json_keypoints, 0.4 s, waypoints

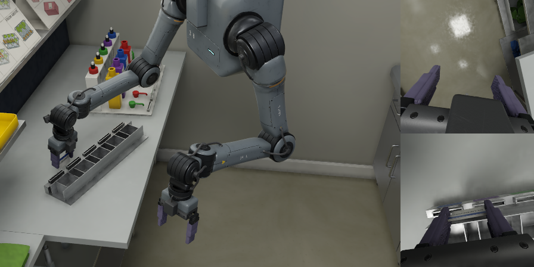R 550 -191 92, 13 -21 -97, -84 -54 0, 59. L 343 351 165, 16 7 -99, 42 -91 0, 94. Base. Camera 694 1193 1183, -36 -72 -60, -90 44 1
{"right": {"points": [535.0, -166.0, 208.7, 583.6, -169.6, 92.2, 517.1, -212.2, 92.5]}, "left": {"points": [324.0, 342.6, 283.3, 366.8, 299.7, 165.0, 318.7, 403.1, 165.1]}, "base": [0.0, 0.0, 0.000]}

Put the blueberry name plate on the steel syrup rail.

{"right": {"points": [570.3, -140.2, 204.6, 615.8, -148.3, 88.6, 556.8, -185.1, 88.8]}, "left": {"points": [324.1, 342.8, 283.3, 366.9, 299.8, 165.1, 318.7, 403.2, 165.1]}, "base": [-0.1, -0.1, 0.000]}
